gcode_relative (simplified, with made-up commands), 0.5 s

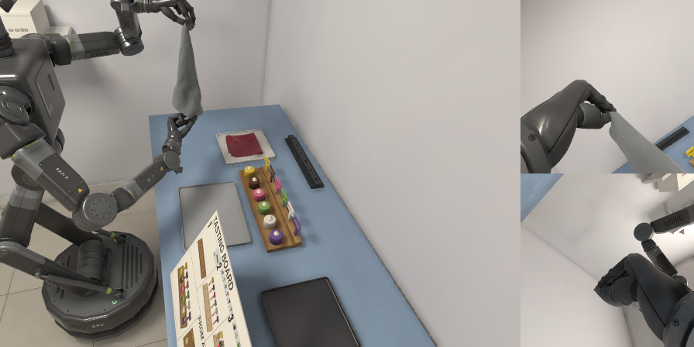R 515 33 1072, 84 44 33, -49 87 10, 0, tips 15 42 125, 25 48 125, 6 50 126, -10 43 56, -22 42 51. L 533 91 1398, 70 -16 -70, -68 15 -72, 0, tips 14 -40 125, 24 -48 125, 6 -48 125, -10 -43 56, -22 -42 51. Base. Camera 428 -1091 1770, 24 72 -66, 96 -26 7

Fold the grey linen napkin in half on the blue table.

T1 G91 G1 X-31.0 Y-9.5 Z19.7 A6.2 B14.5 C1.7 S0.6
T2 G91 G1 X15.7 Y0.5 Z-11.9 A0.1 B0.2 C-6.0 S0.0
